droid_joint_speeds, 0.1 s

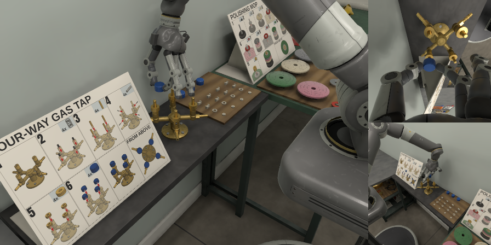R joints -24 42 -46 95 -106 -82 -14, 632 -6 187, 0 30 -95, -100 5 2, 30, tips 0 -28 176, 30 103 172, 0 25 178, -30 103 172. Torso joints 756. Base. Camera 8 666 727, 49 -62 -61, -79 -62 0

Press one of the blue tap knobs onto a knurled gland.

[-0.06, 0.02, 0.07, -0.03, -0.02, -0.02, -0.03, 0.90, 0.000, 0.000, 0.000, 0.000, 0.000, 0.000, 0.000, 0.000, 0.000, 0.000, 0.000, 0.000, 0.000, 0.000, 0.000, 0.00]
